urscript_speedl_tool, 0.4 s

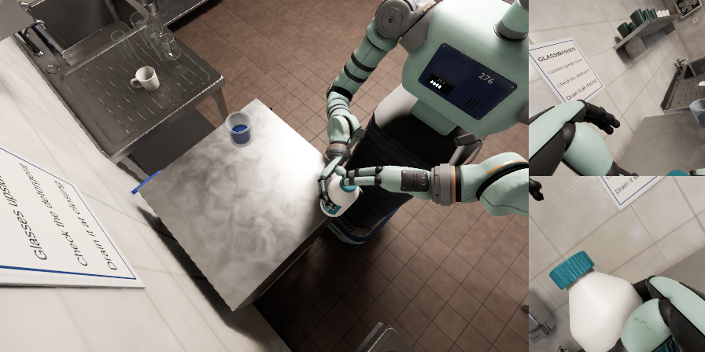R 168 671 216, 38 13 -92, -92 -1 -38, 65, tips 12 -11 102, 19 68 105, 4 66 107. L 171 494 196, -37 89 28, 93 38 4, 68, tips 13 1 104, 18 -79 106, 3 -80 105. Camera 1891, -4 92 39, 100 4 0

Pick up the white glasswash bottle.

speedl(in_tool([0.003, -0.152, 0.054, 0.15, 0.00, -0.02]), a=5) # right
rq_move(97) # right
set_thumb([0.000, 0.000, 0.000]) # right
set_index([0.000, 0.000, 0.000]) # right
set_middle([0.000, 0.000, 0.000]) # right
speedl(in_tool([0.052, 0.164, 0.042, -0.78, -0.55, 0.20]), a=5) # left
rq_move(41) # left
set_thumb([0.000, 0.000, 0.000]) # left
set_index([0.000, 0.000, 0.000]) # left
set_middle([0.000, 0.000, 0.000]) # left
